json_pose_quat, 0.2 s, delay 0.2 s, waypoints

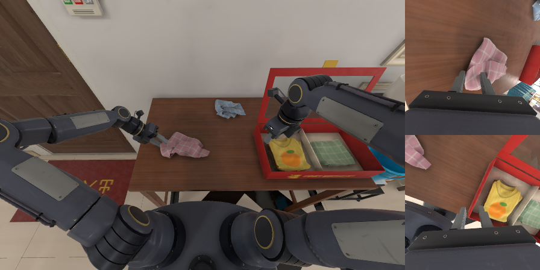R 356 -249 200, 9 0 -100, 49 -87 4, 30. L 437 194 38, 0 -58 -82, 0 -82 58, 35. Base. Head 0 54. Camera 45 0 651, 58 0 -81, 0 -100 0
{"right": {"position": [0.356, -0.249, 0.200], "rotation": [0.011, 0.967, 0.252, 0.044], "gripper": 0.030}, "left": {"position": [0.437, 0.194, 0.038], "rotation": [0.302, 0.953, 0.002, 0.001], "gripper": 0.035}, "base": [0.000, 0.000, 0.000], "head": [0.001, 0.948]}

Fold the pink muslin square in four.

{"right": {"position": [0.359, -0.230, 0.194], "rotation": [0.009, 0.965, 0.259, 0.043]}, "left": {"position": [0.437, 0.202, 0.045], "rotation": [0.303, 0.953, 0.002, 0.001]}, "base": [0.000, 0.001, 0.000], "head": [0.003, 0.948]}
